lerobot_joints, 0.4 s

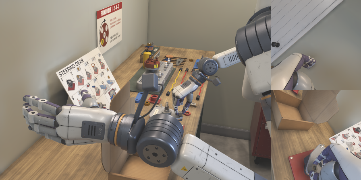R joints 17 66 -52 109 67 -29 -21, 426 -260 110, 7 1 -100, 61 79 5, 4, tips 15 34 123, 15 62 125, 7 44 64, -10 41 57, -22 41 52. L joints -33 18 49 135 54 -24 75, 400 467 457, 91 -40 3, -40 -91 -9, 96, tips 15 12 123, 21 -106 124, 4 -106 125, -13 -107 122, -28 -104 102. Torso joints 927. Base. Camera -20 886 725, 46 -79 -39, -86 -51 2
{"right_j1.pos": 16.7, "right_j2.pos": 66.4, "right_j3.pos": -52.3, "right_j4.pos": 109.0, "right_j5.pos": 66.9, "right_j6.pos": -29.4, "right_j7.pos": -21.4, "right_grip.pos": 4, "right_thumb_x.pos": 15.0, "right_thumb_y.pos": 33.5, "right_thumb_z.pos": 123.4, "right_index_x.pos": 15.3, "right_index_y.pos": 61.7, "right_index_z.pos": 125.4, "right_middle_x.pos": 7.0, "right_middle_y.pos": 44.0, "right_middle_z.pos": 64.1, "right_ring_x.pos": -9.7, "right_ring_y.pos": 41.1, "right_ring_z.pos": 57.0, "right_little_x.pos": -21.6, "right_little_y.pos": 40.5, "right_little_z.pos": 51.7, "left_j1.pos": -32.8, "left_j2.pos": 18.4, "left_j3.pos": 49.3, "left_j4.pos": 135.5, "left_j5.pos": 54.2, "left_j6.pos": -23.7, "left_j7.pos": 75.4, "left_grip.pos": 100, "left_thumb_x.pos": 15.0, "left_thumb_y.pos": 12.0, "left_thumb_z.pos": 123.1, "left_index_x.pos": 21.1, "left_index_y.pos": -105.6, "left_index_z.pos": 124.2, "left_middle_x.pos": 4.0, "left_middle_y.pos": -106.2, "left_middle_z.pos": 125.3, "left_ring_x.pos": -12.6, "left_ring_y.pos": -106.9, "left_ring_z.pos": 121.5, "left_little_x.pos": -28.2, "left_little_y.pos": -104.4, "left_little_z.pos": 102.2, "t1.pos": 927.3, "forward.pos": 0.0, "left.pos": 0.0, "turn_left.pos": 0.0}

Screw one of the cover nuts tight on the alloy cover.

{"right_j1.pos": -7.9, "right_j2.pos": 51.4, "right_j3.pos": -25.5, "right_j4.pos": 117.9, "right_j5.pos": 19.9, "right_j6.pos": -45.8, "right_j7.pos": 30.8, "right_grip.pos": 0, "right_thumb_x.pos": 17.5, "right_thumb_y.pos": 54.5, "right_thumb_z.pos": 115.3, "right_index_x.pos": 19.4, "right_index_y.pos": 38.9, "right_index_z.pos": 115.6, "right_middle_x.pos": 6.4, "right_middle_y.pos": 44.4, "right_middle_z.pos": 63.1, "right_ring_x.pos": -9.7, "right_ring_y.pos": 42.1, "right_ring_z.pos": 56.1, "right_little_x.pos": -21.5, "right_little_y.pos": 41.5, "right_little_z.pos": 50.8, "left_j1.pos": -32.8, "left_j2.pos": 18.5, "left_j3.pos": 49.2, "left_j4.pos": 135.2, "left_j5.pos": 54.3, "left_j6.pos": -23.5, "left_j7.pos": 75.3, "left_grip.pos": 100, "left_thumb_x.pos": 15.0, "left_thumb_y.pos": 12.0, "left_thumb_z.pos": 123.1, "left_index_x.pos": 21.1, "left_index_y.pos": -105.6, "left_index_z.pos": 124.2, "left_middle_x.pos": 4.0, "left_middle_y.pos": -106.2, "left_middle_z.pos": 125.3, "left_ring_x.pos": -12.6, "left_ring_y.pos": -106.9, "left_ring_z.pos": 121.5, "left_little_x.pos": -28.2, "left_little_y.pos": -104.4, "left_little_z.pos": 102.2, "t1.pos": 928.0, "forward.pos": -0.2, "left.pos": 0.0, "turn_left.pos": 0.0}
